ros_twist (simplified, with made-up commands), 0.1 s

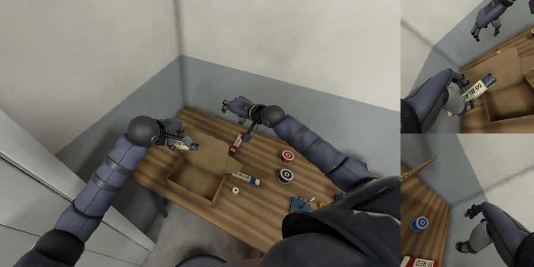R 565 -383 269, 46 -20 -87, 83 44 34, 69, tips 15 5 124, 24 86 126, 6 90 125, -10 40 66, -21 39 59. L 505 -109 298, 5 -4 -100, -76 65 -6, 23, tips 15 -26 124, 24 -65 125, 6 -63 125, -10 -42 56, -22 -42 51. Base. Head -24 50. Camera 121 -32 803, 59 -26 -77, -41 -91 0

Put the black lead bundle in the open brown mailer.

right_twist: {linear: {x: 0.009, y: -0.063, z: -0.159}, angular: {x: 0.01, y: 0.29, z: 0.23}}
right_gripper: {position: 0.048}
right_thumb: {thumb_x: -0.001, thumb_y: 0.030, thumb_z: 0.000}
right_index: {index_x: 0.000, index_y: -0.023, index_z: 0.000}
right_middle: {middle_x: 0.000, middle_y: -0.037, middle_z: 0.000}
right_ring: {ring_x: 0.000, ring_y: 0.000, ring_z: 0.000}
right_little: {little_x: 0.000, little_y: 0.000, little_z: 0.000}
left_twist: {linear: {x: -0.060, y: -0.027, z: -0.141}, angular: {x: 0.08, y: 0.04, z: -0.06}}
left_gripper: {position: 0.009}
left_thumb: {thumb_x: 0.000, thumb_y: 0.000, thumb_z: 0.000}
left_index: {index_x: 0.000, index_y: 0.000, index_z: 0.000}
left_middle: {middle_x: 0.000, middle_y: 0.000, middle_z: 0.000}
left_ring: {ring_x: 0.000, ring_y: 0.000, ring_z: 0.000}
left_little: {little_x: 0.000, little_y: 0.000, little_z: 0.000}
cmd_vel: {linear: {x: 0.000, y: 0.000}, angular: {z: 0.00}}
head: {pan: 0.00, tilt: 0.00}
